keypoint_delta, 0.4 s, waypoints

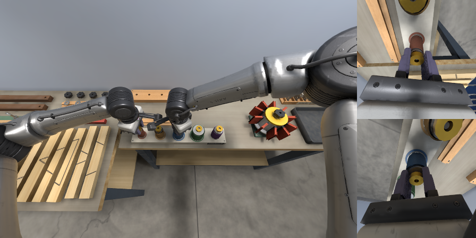R 0 490 229, 0 100 0, -53 0 84, 26. L -171 489 231, -1 100 0, -23 0 -97, 25. Base. Head 0 61. Camera 1449, 0 87 49, 100 0 0

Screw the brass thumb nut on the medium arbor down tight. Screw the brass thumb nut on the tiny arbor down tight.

R500500499505500491495500509 L500500500497500489503500510 B500500500
